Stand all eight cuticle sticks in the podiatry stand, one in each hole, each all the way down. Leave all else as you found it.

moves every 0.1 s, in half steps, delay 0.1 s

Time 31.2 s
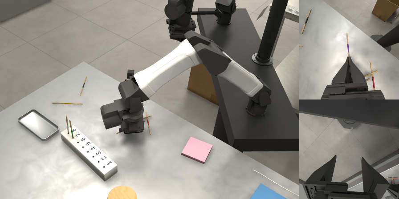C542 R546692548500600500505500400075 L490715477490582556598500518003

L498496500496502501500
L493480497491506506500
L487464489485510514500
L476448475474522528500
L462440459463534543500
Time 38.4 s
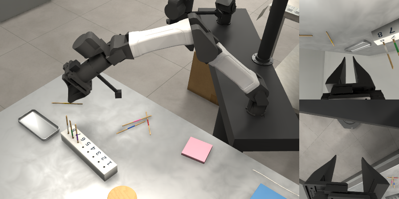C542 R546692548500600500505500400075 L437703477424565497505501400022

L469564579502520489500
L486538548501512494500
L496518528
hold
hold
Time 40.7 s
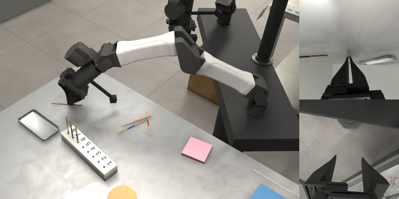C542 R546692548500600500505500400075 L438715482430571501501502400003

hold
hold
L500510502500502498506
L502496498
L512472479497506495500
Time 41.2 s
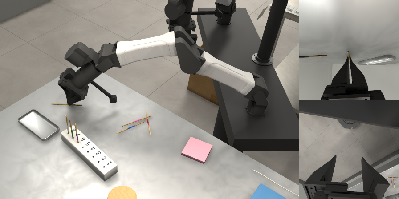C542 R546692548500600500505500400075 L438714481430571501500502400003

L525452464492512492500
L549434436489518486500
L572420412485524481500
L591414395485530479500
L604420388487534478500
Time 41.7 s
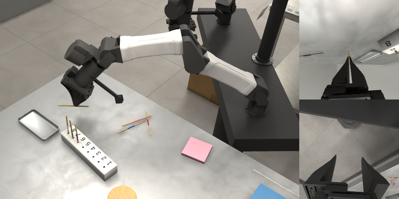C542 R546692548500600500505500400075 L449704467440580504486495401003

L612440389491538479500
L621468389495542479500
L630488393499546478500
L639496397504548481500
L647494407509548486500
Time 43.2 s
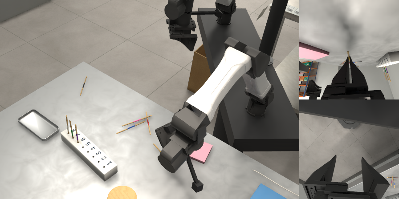C542 R546692548500600500505500400075 L521712424460572556418500442003

L504524501
L502516502
L500512502
hold
L500510502502500500519
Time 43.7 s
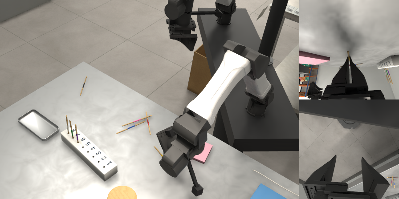C542 R546692548500600500505500400075 L521715424460572556418500443007

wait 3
L500508502
L498498502
L498490502497500497500
L495482505488500490500
L492476508473502481500
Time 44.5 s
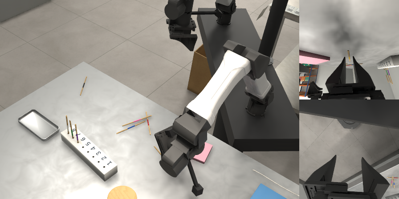C542 R546692548500600500505500400075 L521714425462574555418501443022

L489478515454502469500
L488486519439500458500
L486494520427498451500
L486498518422498446500
L488496519420498444500
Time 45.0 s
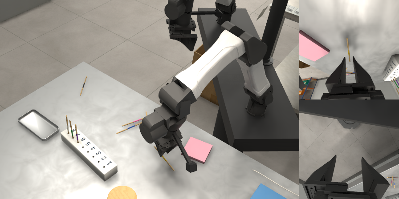C542 R546692548500600500505500400075 L519712428486596523418502443022

L488490519418500445500
L486488520419500449500
L486488520426502453500
L487490517445502465500
L489492513462502476500
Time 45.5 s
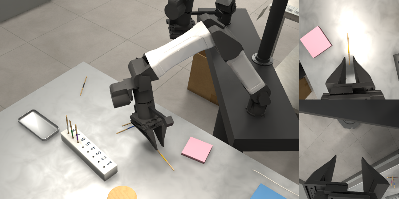C542 R546692548500600500505500400075 L517710432524591466419500442022

hold
hold
hold
L498502500498500498500
hold
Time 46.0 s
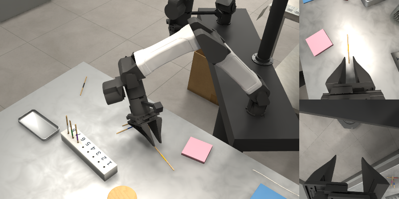C542 R546692548500600500505500400075 L515709433530584456418499443022

hold
hold
L502508500500502498500
L504514499
L507526496502504498500
L508532498
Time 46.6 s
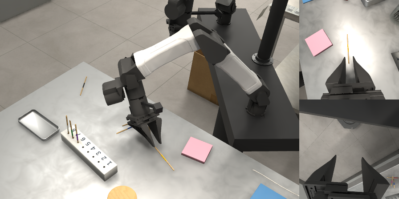C542 R546692548500600500505500400075 L516711433530584456418499443022

L506530499500504498500
L503524497500504498500
L503520495
L504518499
L504518499
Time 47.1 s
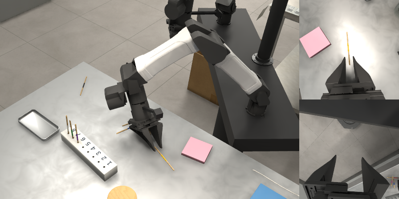C542 R546692548500600500505500400075 L516716433530584455417500445022

L504518499
L504520499
hold
L502520500502500498478
hold
hold
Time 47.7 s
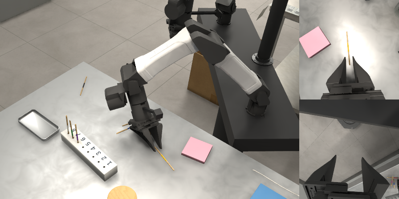C542 R546692548500600500505500400075 L517716433530584455416500445003

L500520500
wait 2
L500508498500500500506
L496494499501498504500
L491476498502494508500
L482454500502486518500
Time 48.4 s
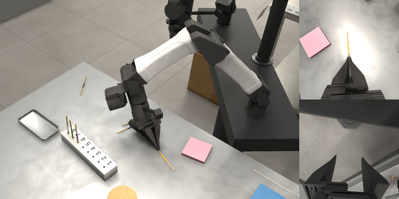C542 R546692548500600500505500400075 L517715433530584455417500444003

L464430502500476537500
L445416502500464555500
L428418500501454569500
L420432498505448577500
L411448497510446582500
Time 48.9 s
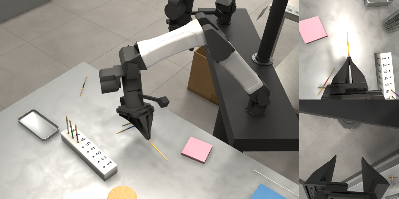C542 R546692548500600500505500400075 L505701433506592461440472425003

L405456499513446583500
L395450497517448584500
L388438494519450584500
L385420489524454587500
L386408487528456586500
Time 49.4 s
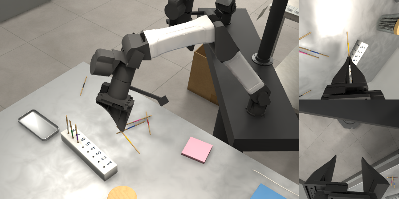C542 R546692548500600500505500400075 L483691432464587467495463407003

L388412486532460587500
L393422489531464585500
L406440490530472577500
L426464492527480566500
L455492492518488545500
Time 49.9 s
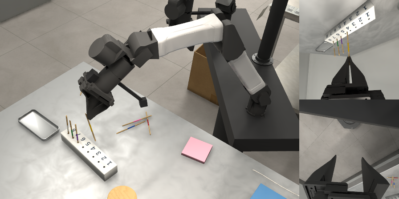C542 R546692548500600500505500400075 L461678430426561471532494405003

L479512490512494526500
L495520489505498511500
L503518487501500504500
L506510488
hold
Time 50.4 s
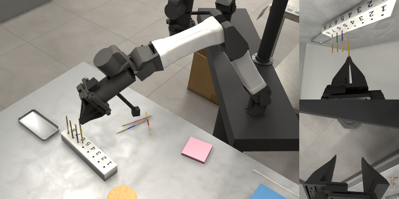C542 R546692548500600500505500400075 L459682428421555472534502406003

L503496495
L502494498
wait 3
L502500498500500500500
L500508498
L499512496
L501514494
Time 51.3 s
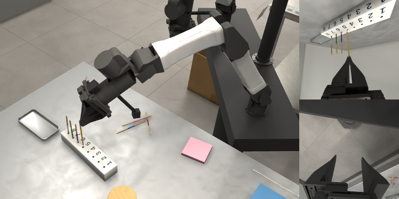C542 R546692548500600500505500400075 L459683427421555472535502406003

L502518498
L502520498
L502520500
L502514498
hold
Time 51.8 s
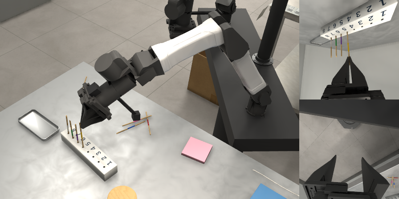C542 R546692548500600500505500400075 L459685427421555472535502406003

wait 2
L502510500
L502512500
L502516498
L502520500
L502526500
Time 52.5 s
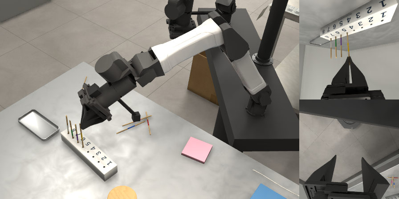C542 R546692548500600500505500400075 L459686427421554472535502406003

L503532497
L502534500
L502534500
L502530500
L500526500
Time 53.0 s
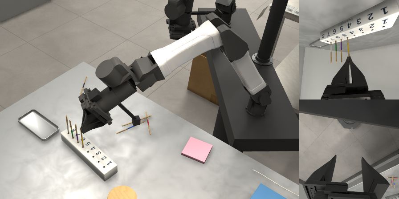C542 R546692548500600500505500400075 L459691427421554472535502406003

L500520500
L502516498
L502516500
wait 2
L504516499501500496513
hold
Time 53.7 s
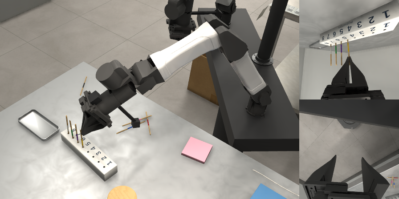C542 R546692548500600500505500400075 L459692427421554472535502406003

hold
hold
L504508501500500498500
L509498502500500500500
L520490508
